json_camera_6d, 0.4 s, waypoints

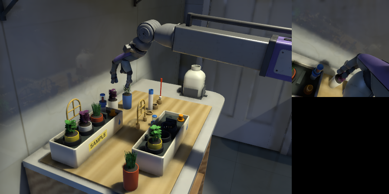R -96 -56 923, -7 94 35, -75 -28 60, 55, tips 15 12 122, 24 83 123, 6 82 123, -8 31 78, -18 32 70. Camera 519, 3 -91 -41
{"arm": {"position": [-0.096, -0.056, 0.923], "rotation": [-0.662, 0.213, -0.718, -0.745, -0.283, 0.604], "gripper": 0.055, "thumb": [0.015, 0.012, 0.122], "index": [0.024, 0.083, 0.123], "middle": [0.006, 0.082, 0.123], "ring": [-0.008, 0.031, 0.078], "little": [-0.018, 0.032, 0.070]}}

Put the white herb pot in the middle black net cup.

{"arm": {"position": [-0.135, -0.069, 1.005], "rotation": [-0.693, 0.192, -0.695, -0.715, -0.304, 0.629], "gripper": 0.055, "thumb": [0.015, 0.012, 0.122], "index": [0.024, 0.082, 0.123], "middle": [0.006, 0.082, 0.123], "ring": [-0.009, 0.031, 0.077], "little": [-0.017, 0.032, 0.070]}}
